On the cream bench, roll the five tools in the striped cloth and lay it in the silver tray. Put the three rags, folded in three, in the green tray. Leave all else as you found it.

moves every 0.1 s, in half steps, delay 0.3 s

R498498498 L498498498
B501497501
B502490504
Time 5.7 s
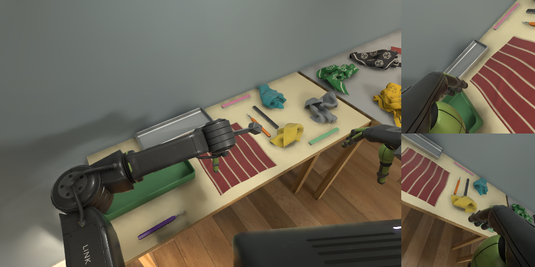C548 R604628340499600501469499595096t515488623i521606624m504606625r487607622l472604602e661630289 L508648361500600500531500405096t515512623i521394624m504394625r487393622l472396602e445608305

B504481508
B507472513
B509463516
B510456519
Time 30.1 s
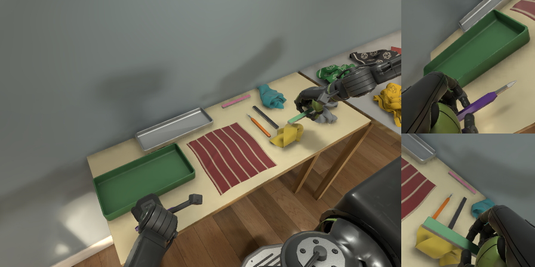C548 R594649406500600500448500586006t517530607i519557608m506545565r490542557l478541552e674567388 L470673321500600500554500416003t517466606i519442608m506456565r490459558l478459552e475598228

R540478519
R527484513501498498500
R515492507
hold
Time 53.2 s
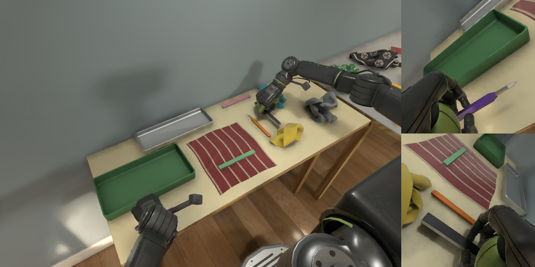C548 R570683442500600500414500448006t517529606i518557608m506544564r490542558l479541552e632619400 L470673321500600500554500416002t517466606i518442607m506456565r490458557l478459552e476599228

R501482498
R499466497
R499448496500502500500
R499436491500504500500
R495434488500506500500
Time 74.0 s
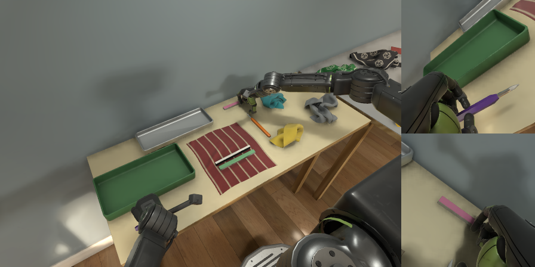C548 R550685454499600500449500586035t515512611i515581612m506544574r490540566l479539559e630615401 L470673321500600500554500416002t517466607i519443608m506456565r490458557l478459552e476600228

R503492499505500504500t501510496i501490496
R503490499505500504500t501503499i501494499
R502492501506502502500t500499500
R501490503506502502500t500499500
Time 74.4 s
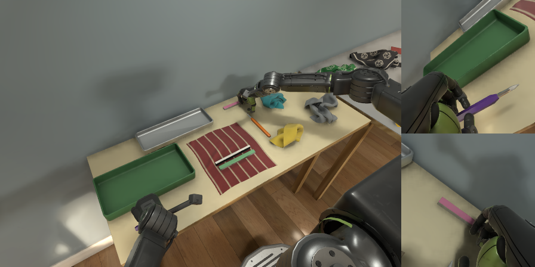C548 R549684454499600501449499586020t516522607i517571608m506544574r490540566l479539559e629615401 L470673321500600500554500416002t517466607i519443608m506456565r490458557l478459552e476600228

R501492504505500504500t500503500
R501492504505500504500t501504500
R501496503t500502499i500498499m500500499
R499496504504500501500t501502500i500500499m499500500
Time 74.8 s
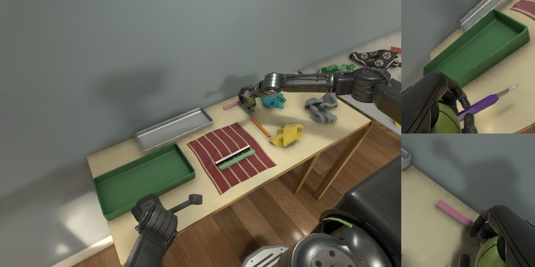C548 R549683454497600505449495586017t517523607i517567608m506544574r490540566l479539559e631615401 L470673321500600500554500416002t517466607i519443608m506456565r490458557l478459552e476600228

R499496504503500503500t500501499i500498499
R499496504503500503500t500501500i500501500m500500501
R500498508i500501501
R497498510502500501500
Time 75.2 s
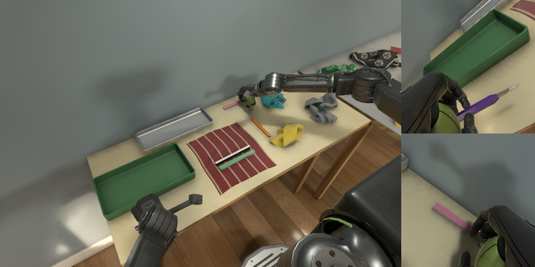C548 R549682456496600508449491586013t517526606i517566607m506544574r490540566l479539559e631615401 L470673321500600500554500416002t517466607i519443608m506456565r490458557l478459552e476600228

R497498510502500501500
R494498511503500503500
R496498513
R494498513
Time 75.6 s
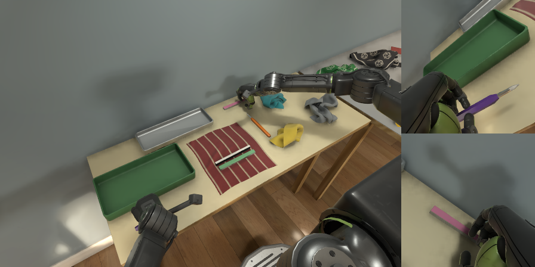C548 R548682457494599510449489585013t517527606i518567608m506544574r490540566l479539559e630615401 L470673321500600500554500416002t517466607i519443608m506456565r490458557l478459552e476600228

R494498513502500501500
R494498513
R494498513
R496498513
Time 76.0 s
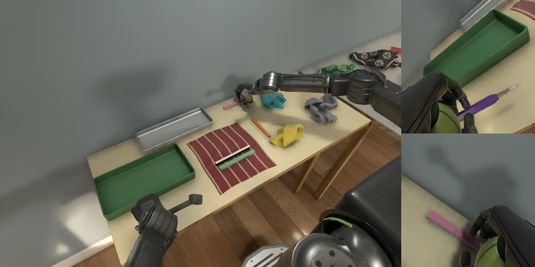C548 R546682461493599511449487585013t517527606i517567608m506544575r490540566l479539559e628616400 L470673321500600500554500416002t517466607i519443608m506456565r490458557l478459552e476600228

R496500511
R495502509
R498504508
R498502506
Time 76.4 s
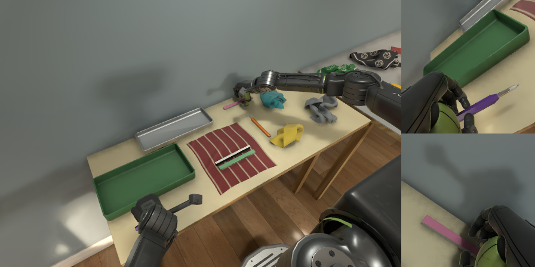C548 R544682464493599512449487585013t517527606i517567608m506544575r490540566l479539559e624616400 L470673321500600500554500416002t517466607i519443608m506456565r490458557l478459552e476600228

hold
hold
R504498499
hold
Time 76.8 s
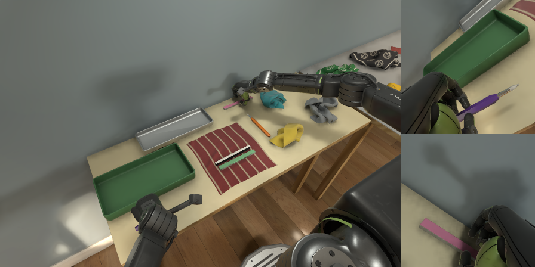C548 R543683465493599512449487585013t517527606i517567608m506544575r490540566l479539559e621617399 L470673321500600500554500416002t517466607i519443608m506456565r490458557l478459552e476600228

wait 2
R503500499
R503504499
R503506499
R502506501
R503506499
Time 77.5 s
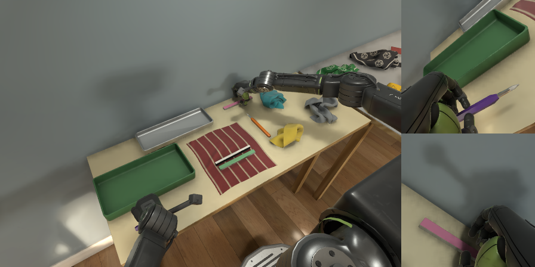C548 R543683465493599512449487585013t517527606i517567608m506544575r490540566l479539559e621617399 L470673321500600500554500416002t517466607i519443608m506456565r490458557l478459552e476600228

R503506499
R503506499
R503506499
R503504499
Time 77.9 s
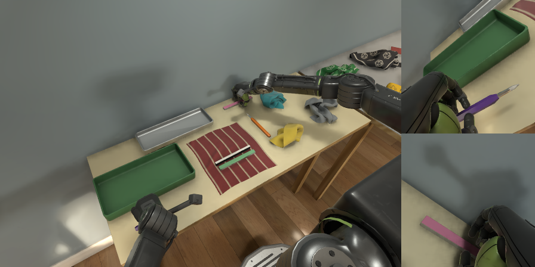C548 R543685465493599512449487585013t517527606i517567608m506544575r490540566l479539559e620618398 L470673321500600500554500416002t517466607i519443608m506456565r490458557l478459552e476600228

R503504499
R503504499
hold
hold
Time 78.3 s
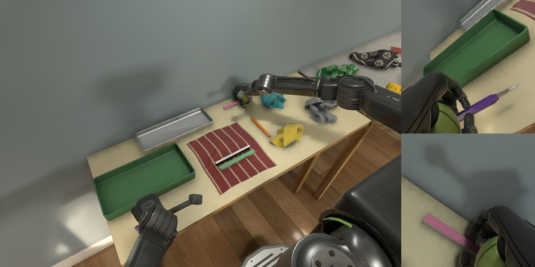C548 R543687465493599512449487585013t517527606i517567608m506544575r490540566l479539559e620619398 L470673321500600500554500416002t517466607i519443608m506456565r490458557l478459552e476600228

hold
R503498497498498499500
R504498495496498499500
R506496495496500499500
R506496495
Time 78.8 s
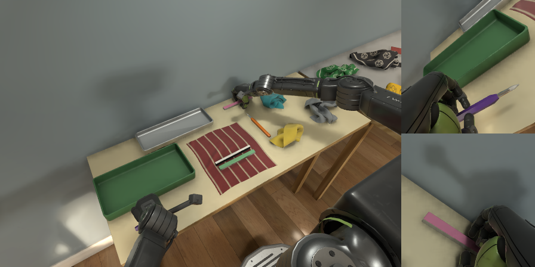C548 R543687465493599512449487585013t517527606i517567608m506544575r490540566l479539559e620620398 L470673321500600500554500416002t517466607i519443608m506456565r490458557l478459552e476600228

R506498495496500499500
hold
R503496497496500499500
R504496495
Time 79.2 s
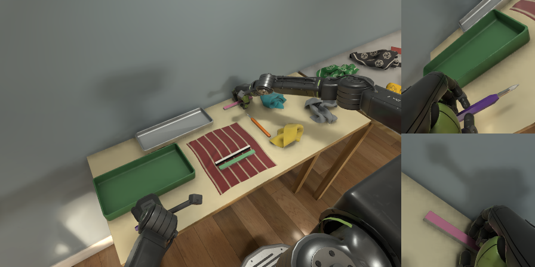C548 R544687464494599509449489585013t517527606i517567608m506544575r490540566l479539559e620619398 L470673321500600500554500416002t517466607i519443608m506456565r490458557l478459552e476600228

R504498495497500497500
R506498495
R504496495496500499500 Lt501496498i501504498
R505498497496500499500
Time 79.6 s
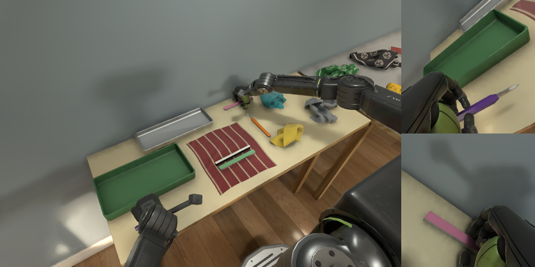C548 R544687464496600506449492586013t517527606i517567608m506544575r490540566l479539559e620619398 L470673321500600500554500416002t517466607i519443608m506456565r490458557l478459552e476600228

R503498497
R503498497498500499500
hold
hold
